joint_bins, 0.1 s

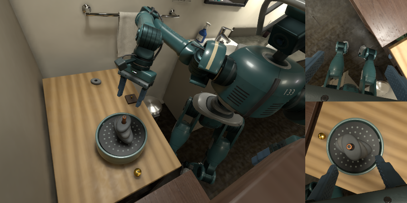R joints 72 115 -53 134 -80 84 33, 288 -429 249, 32 -5 -95, -17 -99 0, 67. L joints 118 26 -92 109 -63 91 -97, 357 51 284, 0 0 -100, 0 -100 0, 110. Torso joints 387. Base. Camera 622 -310 640, -68 -7 -73, -32 92 20

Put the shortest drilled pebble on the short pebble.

136 142 124 127 131 130 124 156 128 128 128 128 128 128 128 255 129 128 128 128
